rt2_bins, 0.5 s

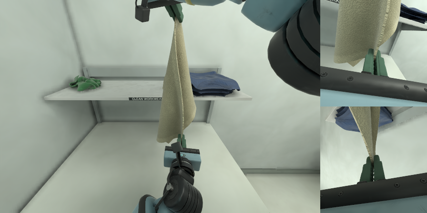R 585 -56 1533, 79 -46 -41, 51 86 1, 4. L 505 -84 1126, 99 -15 0, -15 -99 1, 3. Base. Head 0 26. Camera 146 0 1440, 90 0 -44, 0 -100 0

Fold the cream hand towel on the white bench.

0 129 126 126 130 130 128 241 126 132 127 130 128 126 255 128 128 128 128 128
